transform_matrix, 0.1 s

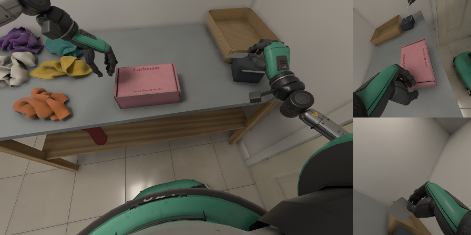R 489 -354 981, 86 0 -51, 51 -7 86, 0, tips 15 43 124, 21 54 125, 4 53 125, -12 48 121, -28 50 109. L 550 144 925, -15 14 -98, -31 93 18, 15, tips 15 -32 124, 21 -62 126, 4 -62 126, -12 -63 122, -27 -65 109. Base. Camera 122 -15 1284, 49 -12 -86, -20 -98 2
right matrix: 0.038 0.511 0.859 0.489 0.997 -0.073 -0.001 -0.354 0.062 0.856 -0.513 0.981; gripper: 0.000; thumb: 0.015 0.043 0.124; index: 0.021 0.054 0.125; middle: 0.004 0.053 0.125; ring: -0.012 0.048 0.121; little: -0.028 0.050 0.109
left matrix: -0.938 -0.313 -0.152 0.550 -0.333 0.933 0.136 0.144 0.099 0.179 -0.979 0.925; gripper: 0.015; thumb: 0.015 -0.032 0.124; index: 0.021 -0.062 0.126; middle: 0.004 -0.062 0.126; ring: -0.012 -0.063 0.122; little: -0.027 -0.065 0.109
base: 0.000 0.000 0.000

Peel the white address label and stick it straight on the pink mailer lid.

right matrix: -0.131 0.563 0.816 0.498 0.984 -0.025 0.175 -0.305 0.119 0.826 -0.551 0.979; thumb: 0.016 0.054 0.120; index: 0.020 0.047 0.122; middle: 0.005 0.049 0.123
left matrix: -0.938 -0.313 -0.152 0.550 -0.333 0.933 0.136 0.144 0.099 0.178 -0.979 0.925; gripper: 0.016; thumb: 0.015 -0.031 0.124; little: -0.028 -0.064 0.109
